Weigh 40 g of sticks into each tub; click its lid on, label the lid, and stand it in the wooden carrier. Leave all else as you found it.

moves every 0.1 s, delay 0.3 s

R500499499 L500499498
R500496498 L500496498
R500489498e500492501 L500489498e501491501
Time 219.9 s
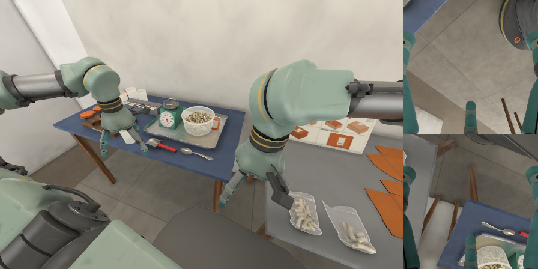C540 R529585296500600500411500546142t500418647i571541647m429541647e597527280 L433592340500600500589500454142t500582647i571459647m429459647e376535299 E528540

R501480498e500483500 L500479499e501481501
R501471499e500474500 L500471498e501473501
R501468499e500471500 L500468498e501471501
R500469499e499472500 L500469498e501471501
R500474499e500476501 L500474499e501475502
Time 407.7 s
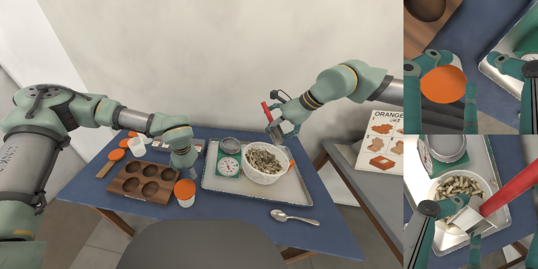C540 R567586357470588536583506555088t500489647i567541645m446542645e628536280 L485620333505598518547482586051t500532647i530483647m471483646e415545318 E500540

L506523540517482493500i503498502m496498502
L504522528
L501516515
hold
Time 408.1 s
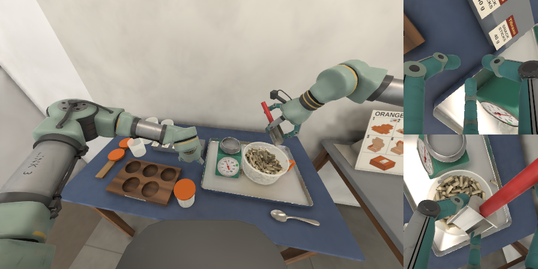C540 R567586357470588536583506555088t500489647i567541645m446542645e628536280 L489629358504588548512452587031t500525644i520488644m481489644e421555321 E500540

hold
hold
hold
hold
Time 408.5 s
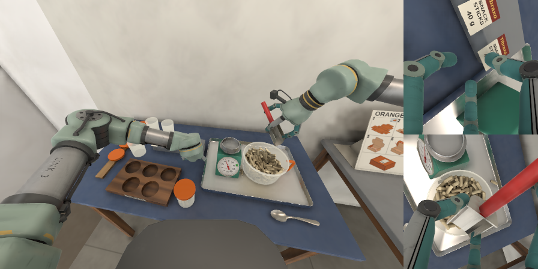C540 R567586357470588536583506555088t500489647i567541645m446542645e628536280 L491635366503583555504445583043t500530646i525485647m474485646e424562322 E500540

L504501507e509502502
L508503516e514503503
L509504521
L505503519
L502501511
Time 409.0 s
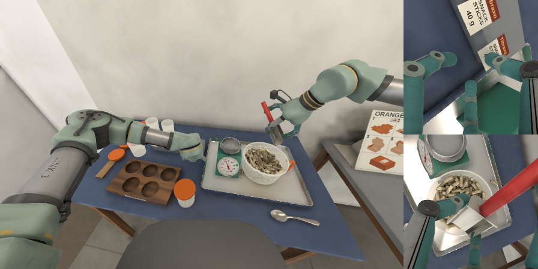C540 R567586357470588536583506555088t500489647i567541645m446542645e628536280 L491635366503583556504444583043t500530646i526485647m474485646e424562322 E500540

L499500505
hold
hold
hold
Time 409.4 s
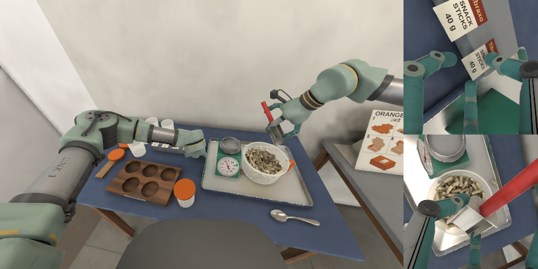C540 R567586357470588536583506555088t500489647i567541645m446542645e628536280 L493637373503583555504445583043t500530646i526485647m474485646e427563323 E500540

Lt500496500i496502500m503502500
Lt500495500m504502500
Li496503500
Lt500495500i496503500m504502500
Lt500495500i496503500m504502500
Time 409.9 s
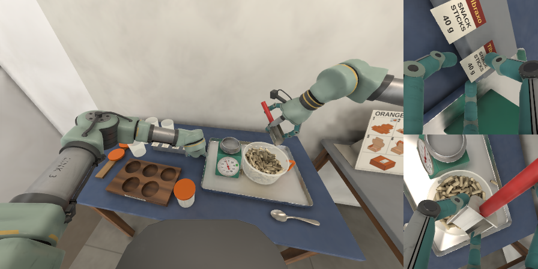C540 R567586357470588536583506555088t500489647i567541645m446542645e628536280 L493637373503583556504444583041t500528647i524486647m475486646e428563323 E500540

Lt500495500i496502500m504502500
Lt500495500i495502500m504502500
Lt500495500i495502500m504502500
Lt500495500i495503500m504502500
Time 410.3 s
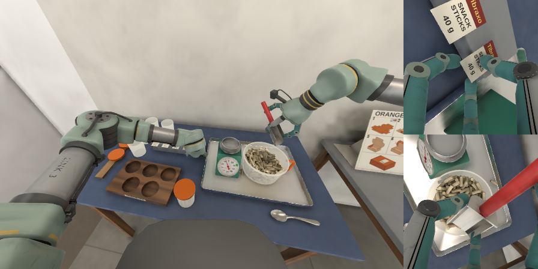C540 R567586357470588536583506555088t500489647i567541645m446542645e628536280 L493637373503583556504444583029t500522646i520489647m480488646e428563323 E500540

Lt500501500i495503500m504502500
Li495503500m504502500
Lt500502500i495503500m504503500
Lm504503500
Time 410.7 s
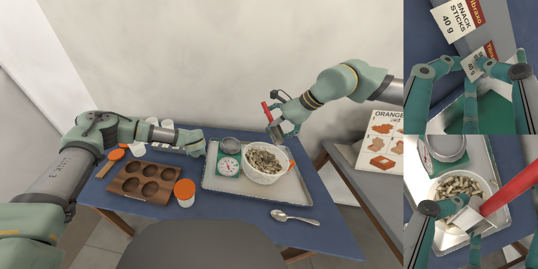C540 R567586357470588536583506555088t500489647i567541645m446542645e628536280 L493637373503583556504444583019t500517647i514491647m484490646e428563323 E500540

Lm504503500
Lt500499500m502501500
Lt500494497i493504495m506503496
hold
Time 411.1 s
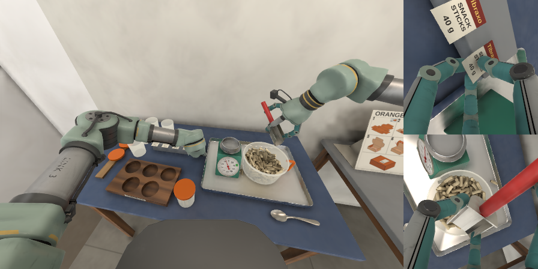C540 R567586357470588536583506555088t500489647i567541645m446542645e628536280 L493637373503583556504444583013t500519647i509494647m488493647e428563323 E500540

Lt500494498i493504497m505503497
L499498499
L499494498
L499490498
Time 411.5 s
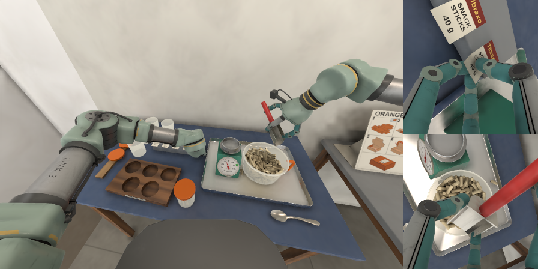C540 R567586357470588536583506555088t500489647i567541645m446542645e628536280 L493637373503583556504444583004t500515645i505497644m492496644e428563323 E500540

L499483499t500497499i496502498m505501498
L499477498t500496499i494503497m506502498
L499467497t500496499i493503496m507503497
L498460492500499500500t500495498i492504495m508503496
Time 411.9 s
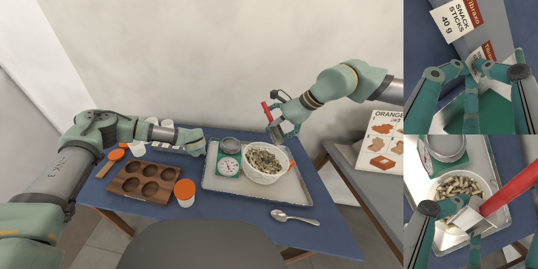C540 R567586357470588536583506555088t500489647i567541645m446542645e628536280 L493635373503583556504444583002t500513645i505498645m492497645e428562323 E500540

L496460477500491500500t500494498i490505495m510504495
L494467459500482500500t500493497i489505494m511505494
L492477441501473500500i488506493m512505494
L491484432501467501500t500491495i487507491m513506492
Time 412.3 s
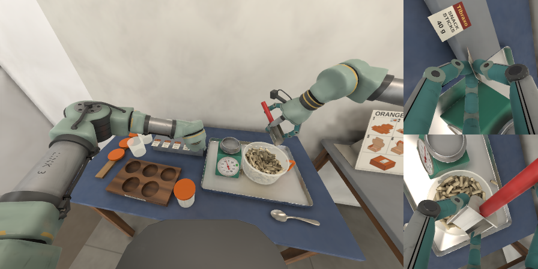C540 R567586357470588536583506555088t500489647i567541645m446542645e628536280 L493625372502583556503444583000t500512645i504499645m492497645e426556322 E500540

L489488426501465501500i486507490m514506491
L488490424500464501500t500490495i485508490m515507491
L488490423500464501500t500489495i484508489m516507490
L488490425500464501500t500489494i483509488m517508489e539487499
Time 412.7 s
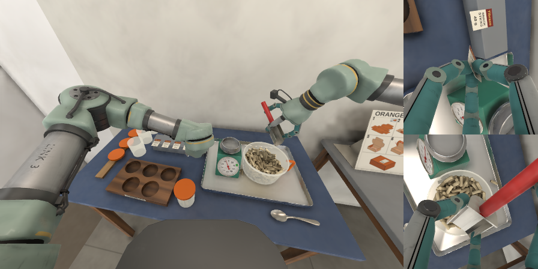C540 R567586357470588536583506555088t500489647i567541645m446542645e628536280 L490617353486583555478444580000t500511645i504499645m493498645e431546322 E500540

L489491432501468501500e537490498
L490492443501473501500i484508489m516507490
L494495463500483500500t500490495i485508490m515507491
L496498481499491500500t500491495i485507490
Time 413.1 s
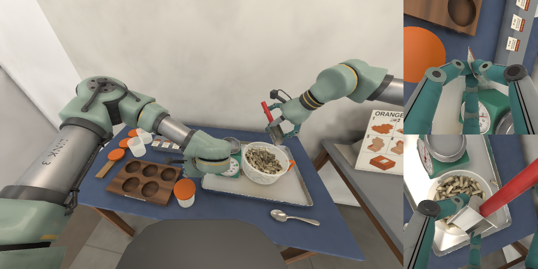C540 R567586357470588536583506555088t500489647i567541645m446542645e628536280 L486614328464582545448443564000t500510645i504499645m493498645e443541323 E500540

Lm514506491
Li486507491
Lt500492496m514506492
L500500499m513506492
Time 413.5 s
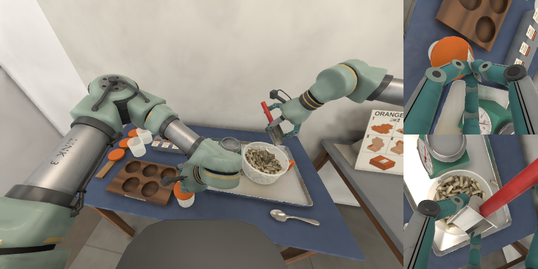C540 R567586357470588536583506555088t500489647i567541645m446542645e628536281 L484612316456582537437442553000t500510645i504499645m493498645e450540322 E500540

L500507498i487506491
L500514498500499499500i487506492
L500520498498499496500t500493496m513505493
L500521499494500492500i488506492m512505493
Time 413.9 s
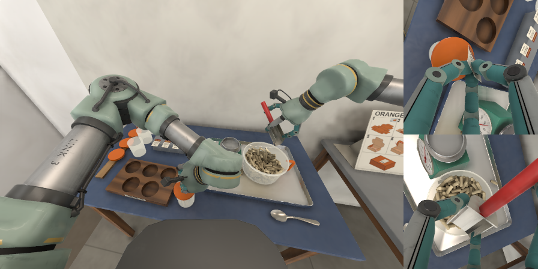C540 R567586357470588536583506555088t500489647i567541645m446542645e628536281 L484613316456582537437443553000t500510645i504499645m493498645e450541322 E500540

L499518499488500485500
L498514499482500478500
L497509500478500473500
L496505501477500471500
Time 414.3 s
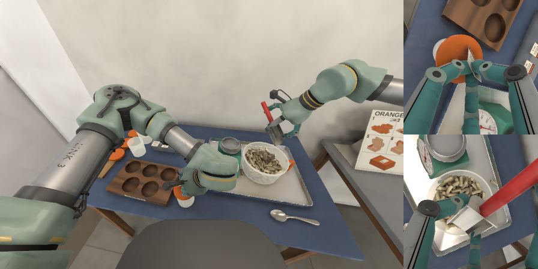C540 R567586357470588536583506555088t500489647i567541645m446542645e628536281 L484619315460585533434448554000t500511645i504499645m493498645e449546324 E500540

L496503502477500471500
L496502502477500471500
L496502502476501471500
L496503502477500472500
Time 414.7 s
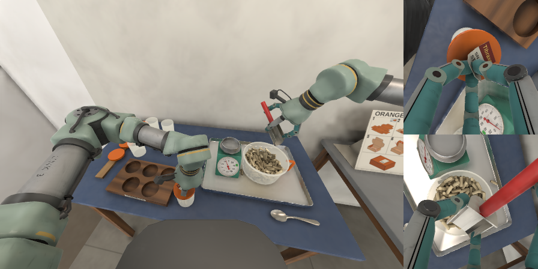C540 R567586357470588536583506555088t500489647i567541645m446542645e628536280 L485623315488599510424485563000t500511645i504499645m493498645e426559323 E500540

L497506501483500479500
L498510500489500486500t500493497i487507491m513506492
Lt500493497i486509490m514508491
L500506498i485510489m515509490
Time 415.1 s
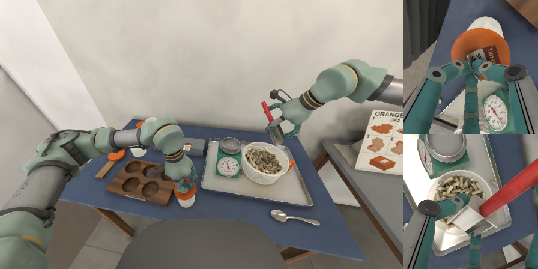C540 R567586357470588536583506555088t500489647i567541645m446542645e628536280 L485624315521596483426528561000t500510644i504498646m493497646e405575314 E500540

hold
hold
Li485510489
Lt500506505i501501498m498499499
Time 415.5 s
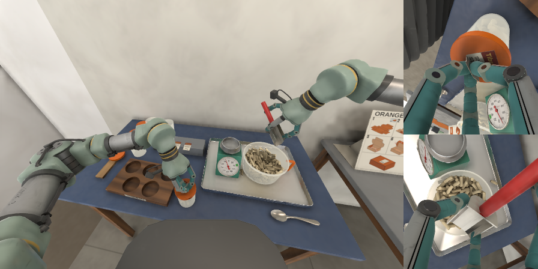C540 R567586357470588536583506555088t500489647i567541645m446542645e628536281 L485626315530593476429538559000t500507643i504496646m493495646e400581310 E500540

Lt500510508i509496500m491496500
Lt500511508i509497500m491496499
Lt500515509i511500500m491497499
Lt500523509i513503499m490498498
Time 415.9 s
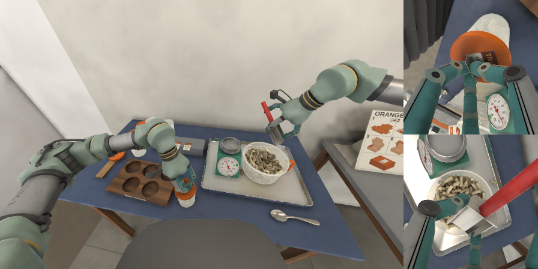C540 R567586357470588536583506555088t500489647i567541645m446542645e628536281 L485626316530592476429538559000t500507643i504495646m492494646e400581310 E500540

Lt500529509i515506498m490498498
Lt500530509i516508498m487494501
Lt500530508i516508498m485490503
Lt500529508i516503500m484488503
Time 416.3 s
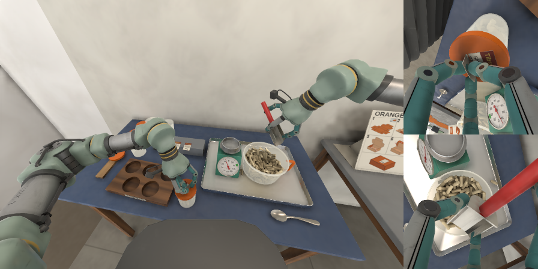C540 R567586357470588536583506555088t500489647i567541645m446542645e628536281 L485625316530592477429538559010t500505645i509492644m481490644e400581310 E500540

hold
Lt500500501i512481505m489493500
Lt500497500i511479504
Lt500495500i511481503
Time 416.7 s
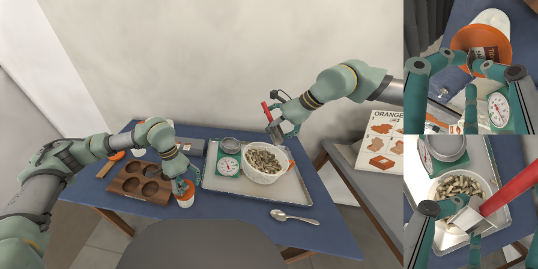C540 R567586357470588536583506555088t500489647i567541645m446542645e628536281 L485625316530592477429538559035t500512646i525499643m465480647e400580311 E500540

Lt500500502i512489500
Lt500508506
Lt500518508
L500498497502500504500t500526509
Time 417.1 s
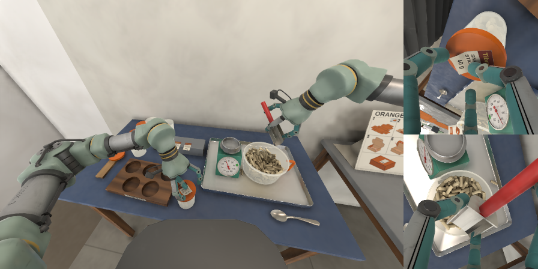C540 R567586357470589536583506555088t500489647i567541645m446542645e628536280 L485626316530592476429538559048t500503643i537479647m457475647e400581310 E500540

L499493497506500508500t500528509i501499500
L500489495507500509500t500529508
L502489492505500507500t500528506
L507494488t500517503
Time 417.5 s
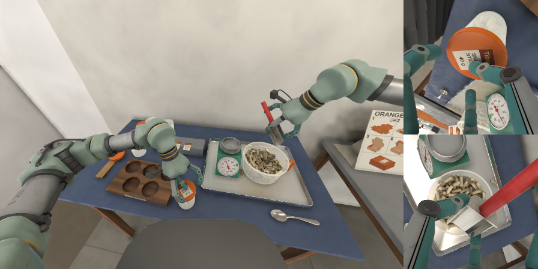C540 R567586357470588536583506555088t500489647i567541645m446542645e628536281 L485625315529593477428537559056t500508645i543475647m456475647e400581311 E500540

L510500486t500499499
L509507488t500481495
L505513493
L501513497t500487496
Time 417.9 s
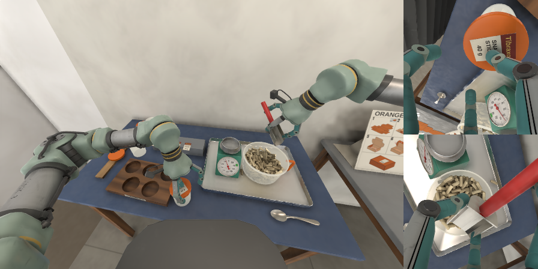C540 R567586357470588536583506555088t500489647i567541645m446542645e628536280 L486622313522596483426528561073t500533652i543475647m456475647e404576313 E500540

L499508499t500494498
L498499500
L497489500t500501501
L488486508
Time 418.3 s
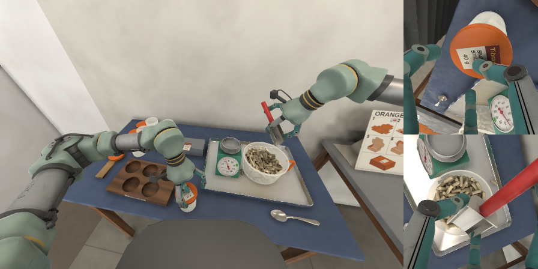C540 R567586357470588536583506555088t500489647i567541645m446542645e628536280 L488625311522596482426528561058t500510645i543475647m456475647e406578314 E500540

L474490520t500499499
L472501521
L483511511
L496513500
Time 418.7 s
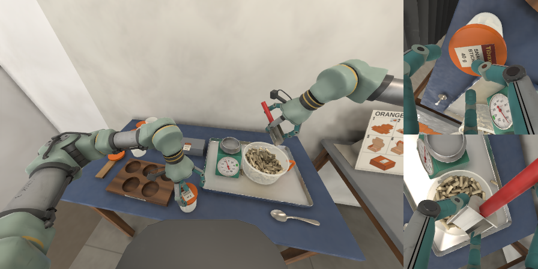C540 R567586357470588536583506555088t500489647i567541645m446542645e628536280 L486622313522596482426528561058t500510645i543475647m456475647e405577314 E500540

L502509497
L502498498
L501487498t500501501
L500484498t500499500
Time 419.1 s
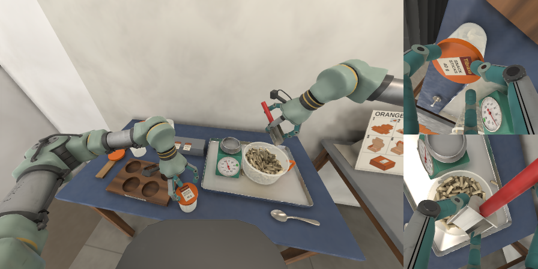C540 R567586357470588536583506555088t500489647i567541645m446542645e629536280 L481625317522596482426528561056t500508644i543475647m456475647e400576311 E500540

hold
L499494499
hold
hold
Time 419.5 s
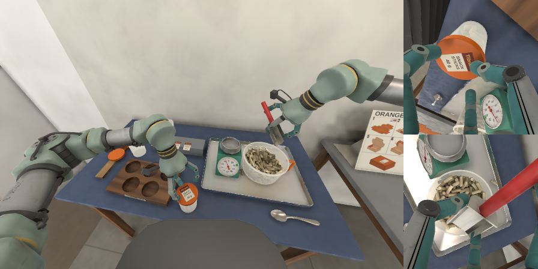C540 R567586357470588536583506555088t500489647i567541645m446542645e628536280 L481622317521596482426528561056t500507644i543475647m456475647e400575311 E500540

L500498499501500501500t500503500i497502500m504502500
L501494497505500505500t500532504i492505500m508505500
L504491495509500510500t500540504i499500500m501500500
L506495492513500515500t500543502i508495500m492496500
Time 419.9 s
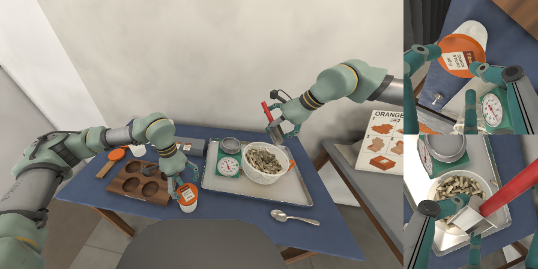C540 R567586357470588536583506555088t500489647i567541645m446542645e628536280 L481622317522596482426528561055t500506643i543475647m456475647e400574312 E500540

L508501492515500518500t500526500i510494500m490494500
L506504494511500514500t500513499
hold
L499500498502500502500
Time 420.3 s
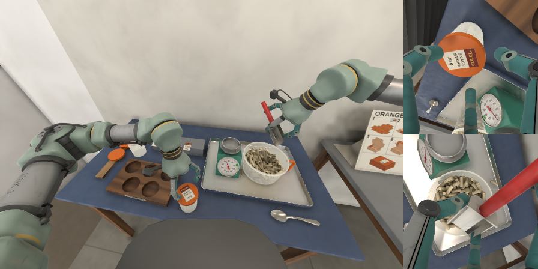C540 R567586357470588536583506555088t500489647i567541645m446542645e629536280 L482620316510599493424512563083t500548647i544475647m456475647e405569315 E500540

L498499498t500501500
hold
L500498498
L505498492
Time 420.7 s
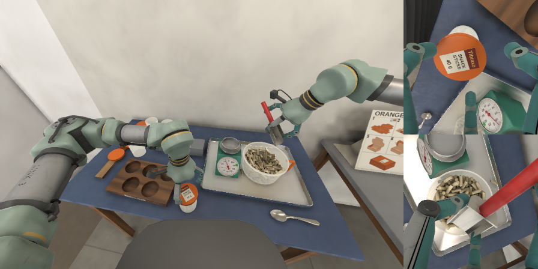C540 R567586357470588536583506555088t500489647i567541645m446542645e628536280 L483621315500600500423500564096t500556647i548472647m451472647e413565319 E500540

L508498487
L507499487
L504499492
hold
